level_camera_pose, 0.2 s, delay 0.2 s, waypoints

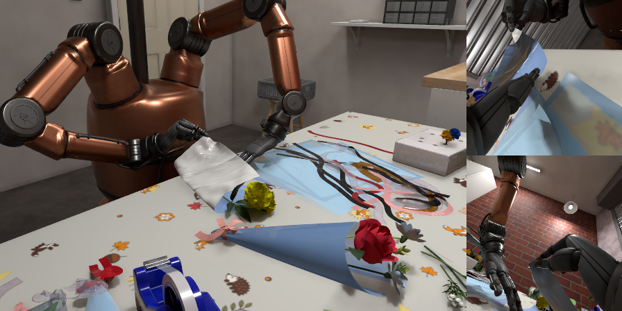R -71 307 957, 96 19 -18, 14 -96 -25, 0, tips 12 36 105, 14 43 105, 6 37 57, -8 35 51. L 54 418 961, -7 100 -6, 79 9 61, 26, tips 46 -87 62, 22 -120 81, 3 -130 84, -15 -121 82. Camera 1148, 0 35 94, 100 -1 0
R482577489596519482514404475000t500500500i500500500m500500500r500500500 L514604490493600494579509561026t500500500i500500500m500500500r500500500

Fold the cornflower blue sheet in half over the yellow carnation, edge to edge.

R481577490597519486515404475000t501510497i501492497m500500501 L512605492494600494578508562024i500500499m500503504r500501501
